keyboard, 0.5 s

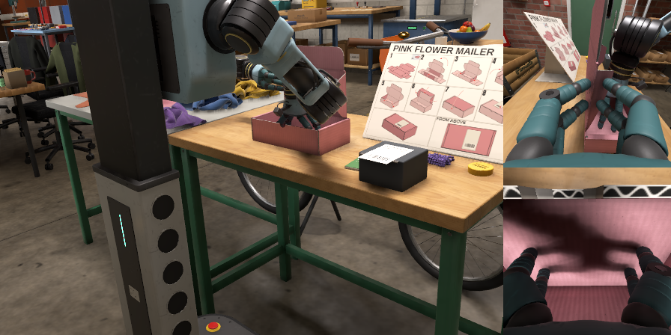R 117 451 1455, 9 99 9, -70 0 71, 112, tips 18 -75 126, 19 74 126, -19 66 130, -19 -67 130. L 89 300 1579, 68 17 -71, -72 -5 -70, 15, tips 18 29 131, 19 -2 129, -19 -5 130, -19 22 131. Base. Camera 1282, -3 35 94, 100 7 0

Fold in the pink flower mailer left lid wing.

R> thumb -1 -2 -1 index 0 4 -1 middle 0 3 -2 ring 0 -2 -1 L> a28 f1 w25 i2 l2 z32 thumb 0 2 0 index 0 -25 1 middle 0 -23 1 ring 0 4 0
